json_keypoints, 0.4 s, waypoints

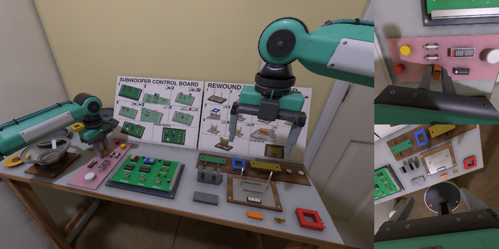R 501 9 246, 0 0 -100, 0 -100 0, 110. L 521 569 31, 1 0 -100, -100 4 -1, 23. Base. Camera 138 37 478, 80 33 -50, 38 -92 0
{"right": {"points": [501.6, 8.8, 365.7, 501.4, 73.5, 245.6, 501.3, -56.5, 245.9]}, "left": {"points": [520.3, 569.9, 150.5, 499.5, 570.4, 30.4, 542.8, 568.5, 30.7]}, "base": [0.0, 0.0, 0.000]}

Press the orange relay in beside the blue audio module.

{"right": {"points": [501.4, 8.9, 365.8, 501.3, 73.7, 245.7, 501.1, -56.3, 245.9]}, "left": {"points": [519.5, 570.3, 155.8, 510.4, 570.3, 35.7, 530.4, 569.4, 35.9]}, "base": [0.1, 0.0, 0.000]}
